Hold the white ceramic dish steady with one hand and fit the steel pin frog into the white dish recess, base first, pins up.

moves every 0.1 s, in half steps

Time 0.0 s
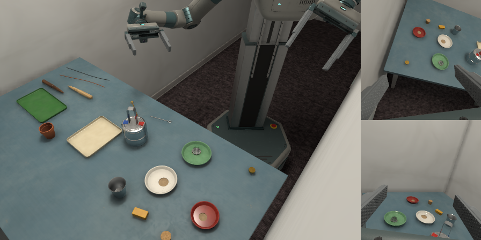C545 R473630471534507406407490466128e513649588 L599611427448573456415463538128e661483470

R503498503 L503498503
R503496489503500500500 L494492503500502497500
R501496467507500499486 L484484504499504493490e489490520
R497492435514500494500 L465472504497510486500e473480541
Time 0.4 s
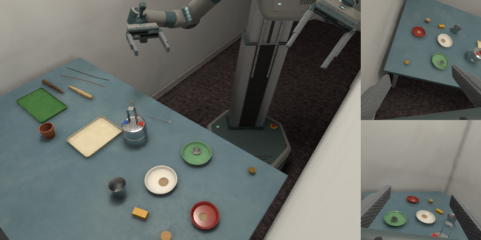C545 R473630469534509406407491465114e511648588 L598610427449574456415465539118e660482471

R493490405521498493484 L443460506494516480488
R492488381527498490500 L422450504494524477500
R490484368531498489485 L408446501493528479489
R490482363535498487500 L398448494493532484500
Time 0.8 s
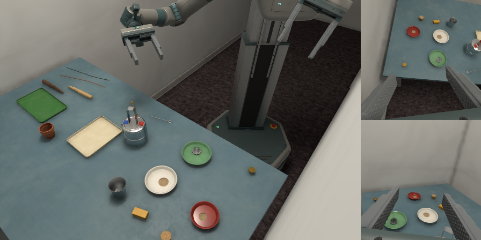C545 R472629451536520409407502463083e495641581 L586603427453579460417476550095e653478481

R492478361538498487485 L394452487492536491489
R490474363540496486500 L391460479489538500500
R490472363541496487484 L391466473487538507488
R488468366542496486500 L391474470487538513500
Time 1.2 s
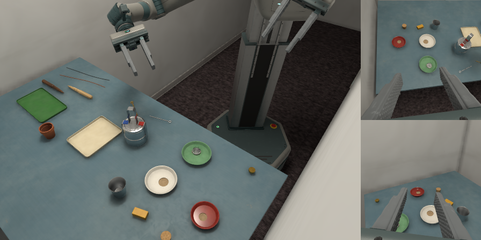C545 R470626432540534415408515463052e472625566 L571598424448578465427481565072e650480479

R486464367544496487485 L393478469486538514489
R485460371545496489500 L394482467484536516500
R488456374547496490500 L394484467483536514500
R489456384545498492485 L397488470483534514489
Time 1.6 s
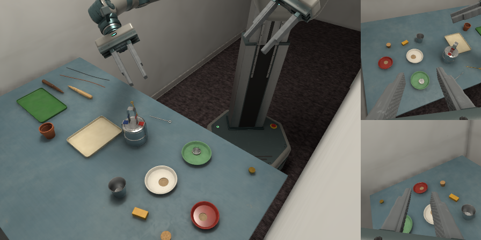C545 R468620408547552428412532466024e455602542 L551595418435571471444482581050e651487467

R490454397541498493500 L405490473483530511500
R490452408538500496496 L412492477483528508497
R489448415537502497500 L414494479483526508500
R487442417537504500500 L411498481482526507500
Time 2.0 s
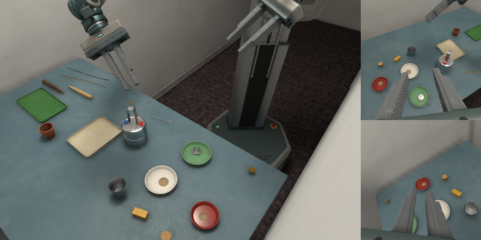C545 R466615395549563440413541472018e450572519 L538594414429566475457487589047e648496457

R490436414540504500500 L410502480480526508500
R496430408542506503500 L407508480480526508500
R502426411541506504500 L411510479479524510500
R507434425534508506500 L426512483482520510500
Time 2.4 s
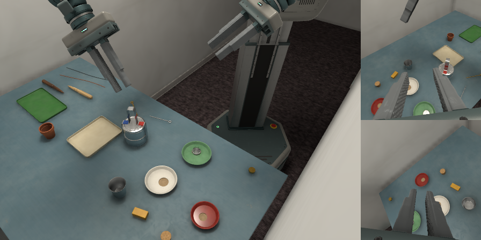C545 R464603379548576456412546485018e459546493 L522596410423560480472496596047e643508449

R509446446525506506500 L449510489486514508500
L472504497
R504480490
hold
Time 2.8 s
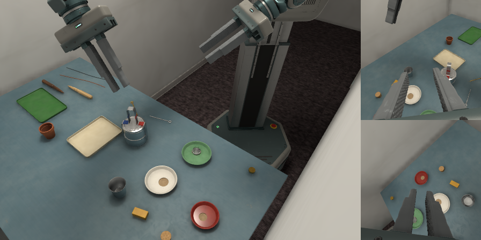C545 R465599374545581462411545491018e467539479 L517597409420557481476500597047e640514446

hold
L501498501
hold
hold
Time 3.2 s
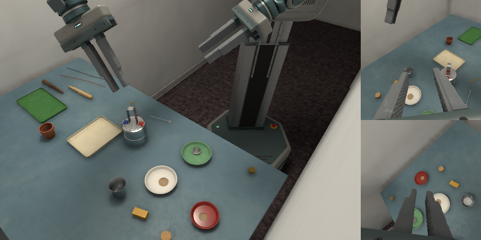C545 R464598373545581462411545491018e467539479 L516597409420557481476500597047e640514445

R504496504
R504494507 L504496504
R506494508 L506494506
hold
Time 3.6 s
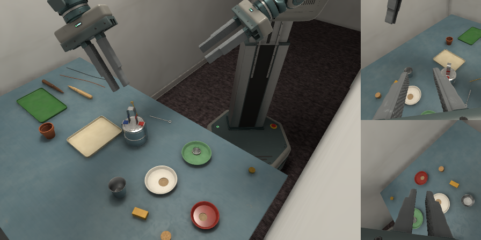C545 R464598374545581462411545491018e467539479 L517597409420557481476500597047e640514445

R506494506
hold
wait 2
R504498504
R504502504 L501502504
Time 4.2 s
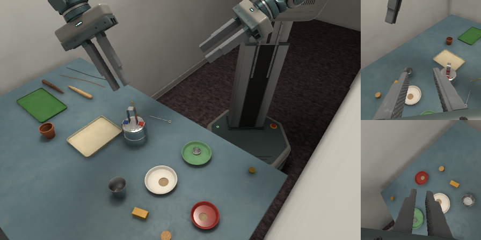C545 R465598374545581462411545491018e467539480 L517597409420557481476500597047e641514446

R504508504e506514489 L501510504e499522493
R503518503e506524489 L503518503e499532493
R503526503e506534489 L503528503e500542494
R503536503e506544489 L503534503e500548494
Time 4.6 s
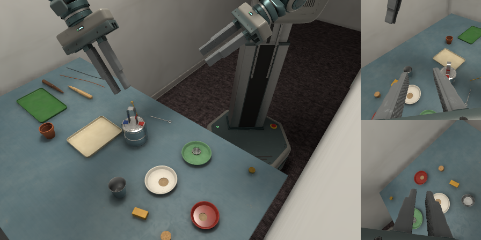C545 R465601374545581462411545491018e467541480 L517600409420557481476500597047e641517445

R504544504e504552490 L503544503e497556494
R503552506e504558490 L503552503e497564494
R503560506e503564492 L503560503e496570493
R501568504e501570490 L503568503e494574492
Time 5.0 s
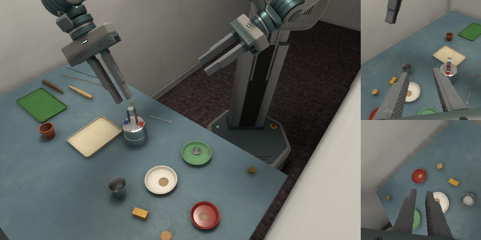C545 R465610374545581462411545491018e467549480 L517609409420557481477500597047e641525445

R503566503e501568490 L503566503e493572493
R503560503e503566489 L503562503e494568494
R503554503e504562490 L503556503e496566496
R504554504e504562490 L503558503e496568496
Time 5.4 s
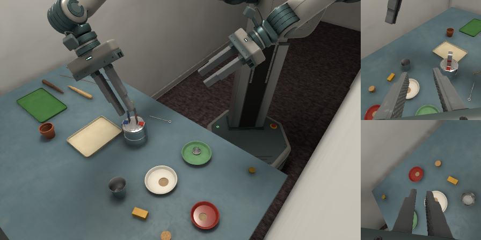C545 R465620374545581462411545491018e467558479 L517619409420557481476500597047e640534445

R504556504e504564490 L503556503e496568496
R504558504e504566490 L503558503e496568496
R503558503e504566490 L501558501e496568496
R503556503e504564490 L501556501e496566496
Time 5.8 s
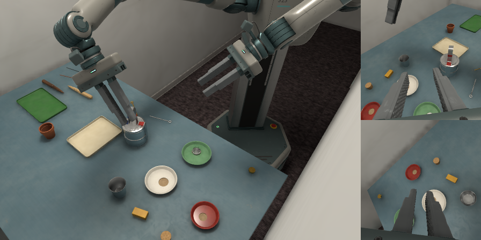C545 R465630374545581462411545491018e467568479 L517628409420557481476500597047e641544445

R503552503e504562490 L503554503e497564497
R503554503e504562490 L503554503e497564497
R503552503e504562490 L503554503e497564497
R503554503e503562492 L503554503e496564499
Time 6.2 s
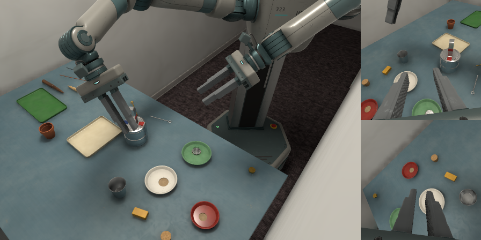C545 R465637374545581462411545491018e467577479 L517636409420557481477500597047e641553444

R503552503e503562492 L503554503e496564499
R503556503e503564492 L503556503e494566497
R504556504e503564492 L503556503e494566497
R504554504e503564492 L503556503e496566499
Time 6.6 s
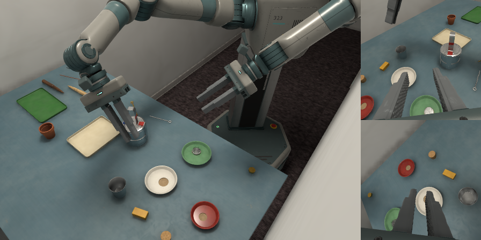C545 R465648374545581462411545491018e467586479 L517646409420557481476500597047e641562444

R503556503e503564492 L501558501e496568499
R501554504e504564490 L501556501e496566499
R503558503e504564490 L501558501e494568497
R503560503e503566492 L503560503e494568497
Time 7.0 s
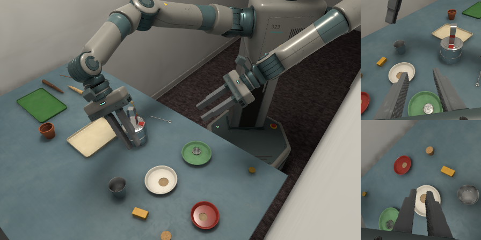C545 R465657374545581462411545491018e467595479 L517656409420557481477500597047e641572444

R503558503e503564492 L503558503e496566499
R503558503e503566492 L503558503e496566499
R501556504e503566492 L503558503e496566499
R503556503e503566492 L503558503e496566499
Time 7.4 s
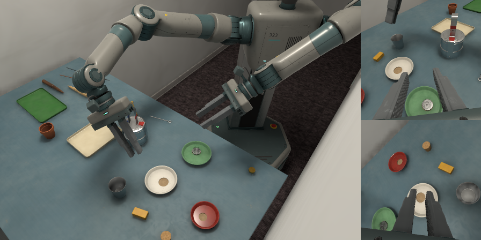C545 R465666374545581462411545491018e467605479 L517665409420557481476500597047e641581444

R503556503e503564492 L501558501e496566499
R503556503e503564492 L501556501e496564499
R503554503e503562492 L501554501e496564499
R503556503e503562492 L503556503e496564499
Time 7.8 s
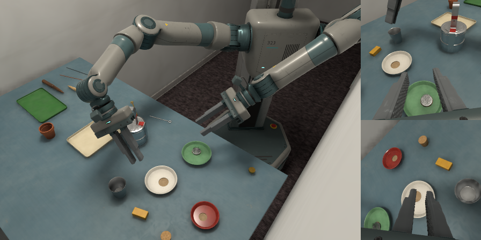C545 R465675374545581462411545491018e467614479 L517674409420557481477500597047e641590444

R503556503e503562492 L503556503e496564499
R503554503e503562492 L503556503e496564499
R503554503e503564492 L501556501e496564499
R503556503e501564493 L501556501e496564499
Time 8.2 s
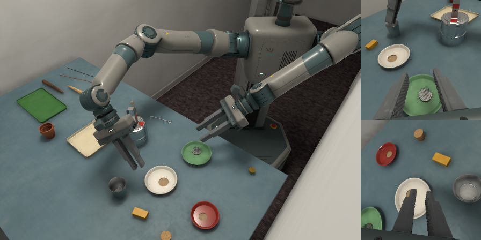C545 R465683374545581462411545491018e467623479 L517682409420557481477500597047e641600444

R501556504e501564493 L501556501e496564499
R503554503e503562492 L503554503e494562500
R503548503e504560493 L503550503e496558501
R503542503e506556492 L503542503e496554504
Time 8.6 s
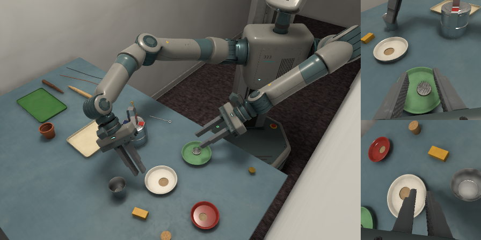C545 R465693374545581462411545491018e467632479 L517692409420557481477500597047e641609444

R503534503e506548492 L501534501e496546504
R503526503e503538492 L501526501e493534504
R501516501 L501516501e493522501
Le493514501
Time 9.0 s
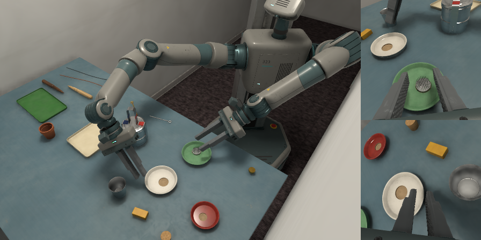C545 R465697374545581462411545491018e467638479 L517696409420557481476500597047e641614445

hold
hold
R503498503
hold
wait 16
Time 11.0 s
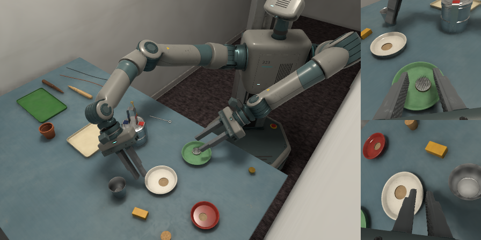C545 R465698374545581462411545491018e467639479 L517697409420557481476500597047e641615445

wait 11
L500498503
Le492502503
Le490500504
L503498503e492500503
Le492500503
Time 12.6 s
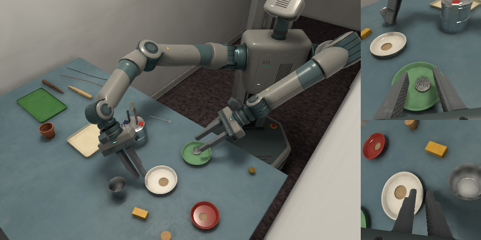C545 R465698374545581462411545491018e467639479 L517697409420557481476500597047e641615445

Le493502501
Le493502501
Le493502501
Le493502501
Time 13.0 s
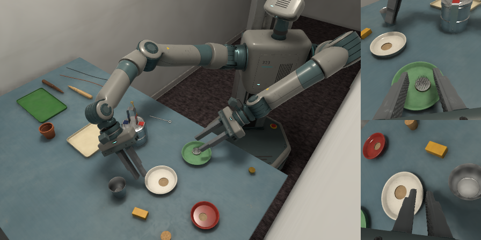C545 R465698374545581462411545491018e467639479 L517697410420557481476500597047e641614445

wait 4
L501498501
hold
L499500501500502503500
hold
L497502503
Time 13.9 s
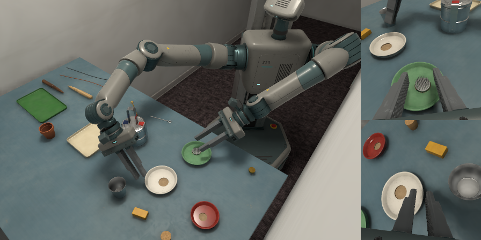C545 R465698374545581462411545491018e467639479 L517697410420557481477500597047e641616444

L497502503500502500500
L497504503
L497504503500502500500
L497504503
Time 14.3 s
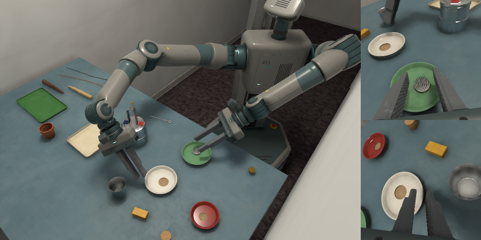C545 R465698374545581462411545491018e467639479 L516698410420557482478500598047e641616444

L496504501
L496506501500502500500
L497506500
L497506500
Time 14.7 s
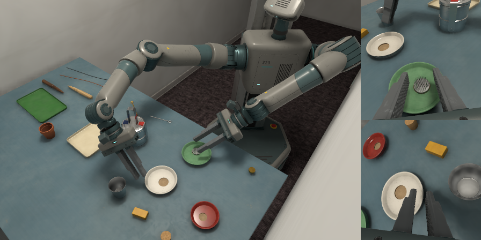C545 R465698374545581462411545491018e467639479 L515699410419556483479500598047e640618443

L499506499e496518490
Le497518492
L499504499e497516492
L499502499e496514493
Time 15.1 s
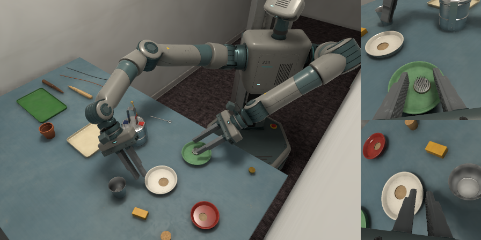C545 R465698374545581462411545491018e467639479 L514700409419556483479499598047e640619443

Le496514493
L500500500
L501500501
hold
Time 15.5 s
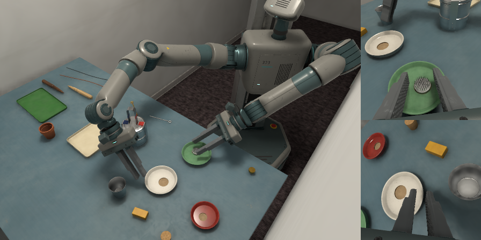C545 R465698374545581462411545491018e467639479 L514701409419557483479500598047e639620442

hold
L501498501
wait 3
R504506501 L501500501500496503500
R508516500 L501504501499494507500
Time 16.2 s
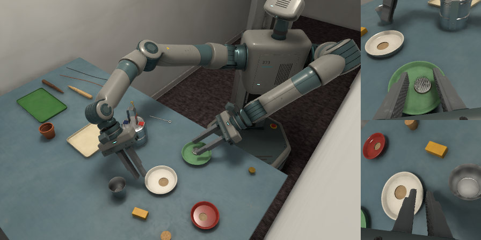C545 R465698374545581462411545491018e467639479 L514701409419557483479500598047e639620443

R513526499 L501510501497490511500
R514532497 L501514501496488513500
R514530497 L504514501496488513500
R513526499 L503510503496490510500
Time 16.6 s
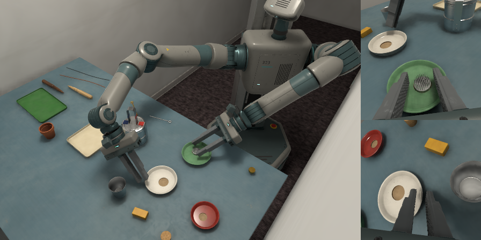C545 R467703373545581462411545491018e467640479 L514703409417551477473500596047e638621442

R511520500 L503510503496492510500
R510514499 L503510503
R506508500
hold
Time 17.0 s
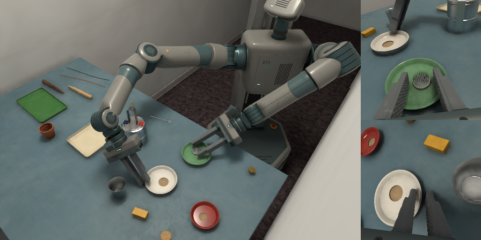C545 R468706373545581462411545491018e466641479 L514705409416547473470500595047e638622442

L501500501
R503496503500502500482 L501498501499500501482
hold
hold
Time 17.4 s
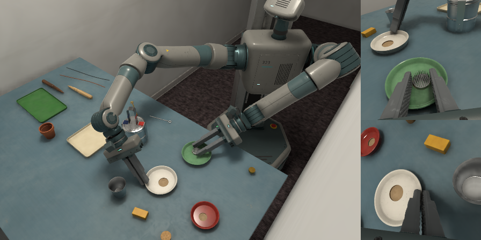C545 R468706373545581462411545491004e466641479 L514705409416547473470500595034e638622442

R501498501500500500500
hold
L501498501500500500495
hold
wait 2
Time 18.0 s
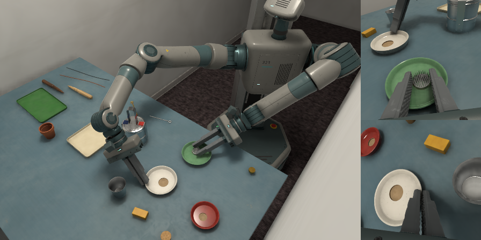C545 R468706373545580461411546491004e466642479 L514705409416547473470500595033e638623441

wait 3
R504498501 L500484500
R506498503 L499468499
R511498503 L494452492
R516498501 L493448484
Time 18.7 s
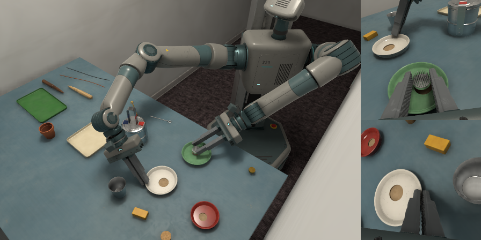C545 R468706373545580461411546492004e466641479 L514702408416547473470500595033e638621442

R521498501 L489452475
R525498500 L486460466
R530498501 L482468459
R533498501 L480476455
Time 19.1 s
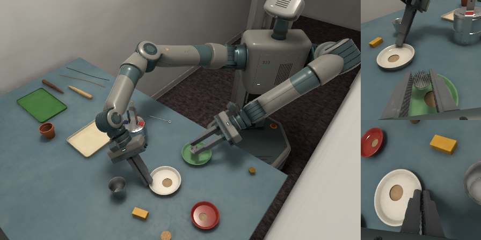C545 R472706372545580461411546492004e466641480 L511695402416547473470500595033e638620443

R534498500 L480484452499500501500
R535498501 L482488450
R537498500 L483492449
R538498501 L482492448
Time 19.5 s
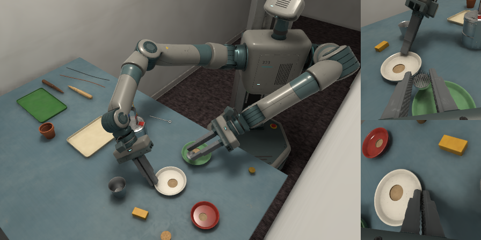C545 R477706372545580461411546492004e466639481 L508694394416547473470500595033e637625441

R538498501 L483496449499502501500
R537498500 L485498448
R537498500 L487500450
R535498499 L487500450499504501500
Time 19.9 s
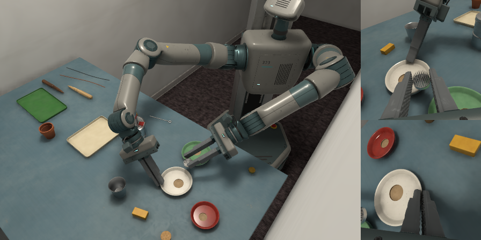C545 R482706372545580461411546492004e466638481 L505694387415547474471501596033e635632438

R534498500 L490502453
R530498501 L492504455500506500500
R527498501 L494506458500508500500
R521498501 L496508462501508501500
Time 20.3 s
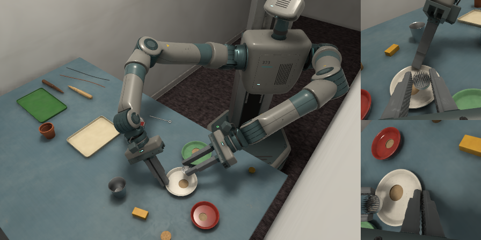C545 R487706371545580461411546492004e467636481 L503695379415547477475501597033e634642435

R517498500 L499512467501510501500
R513498501 L501516470500510500500
L503520475500510500500
R506498503 L504524479500508500500
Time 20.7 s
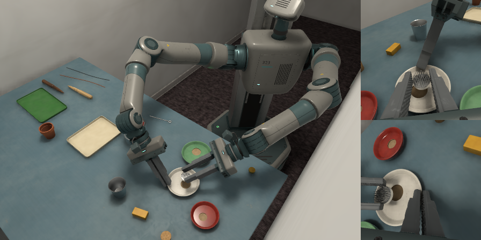C545 R488706371545580461411546492004e467636481 L503697374414547482480500598033e632652433

L504526487500506500500
L504526493
L503518497
L503510500
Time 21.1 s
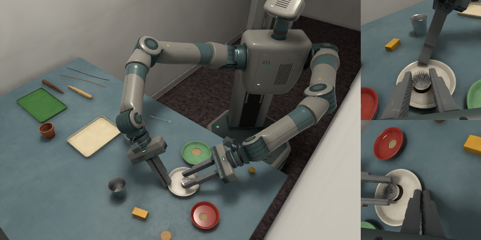C545 R488706371545580461411546492004e467636481 L503702372413547484482500598033e630658433

L501502501500502500500
L503498503
hold
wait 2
L504500501
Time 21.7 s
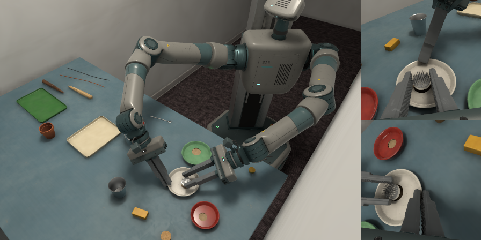C545 R488706371545580461411546492004e467636481 L503702372413547485483500599033e630659433

L503504500
L501508501
L503508503
L501508504
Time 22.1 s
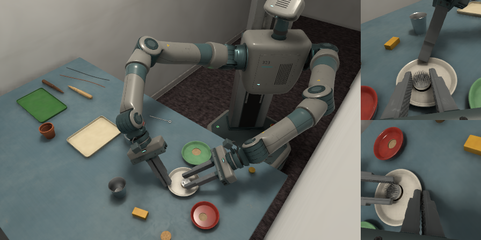C545 R488706371545580461411546492004e467636481 L503703372413547485483500599033e630660433

L503506503
L503504503
L503504503
hold
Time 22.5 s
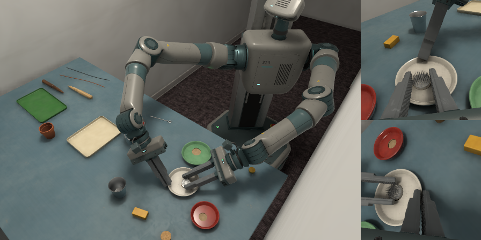C545 R488706371545580461411546492004e467636481 L503705372413547485483500599033e630661433

L503504503
hold
L503504503
hold
R501498501500500500500 L503498503500500500500
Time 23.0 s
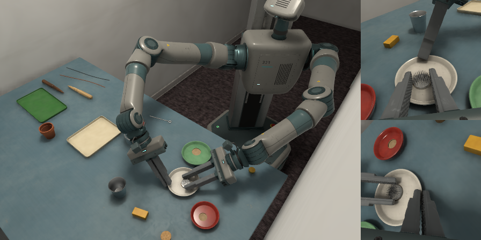C545 R488706371545580461411546491004e467636481 L503705372413547485483500599033e630662432

hold
hold
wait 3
L503498503500500500514
hold
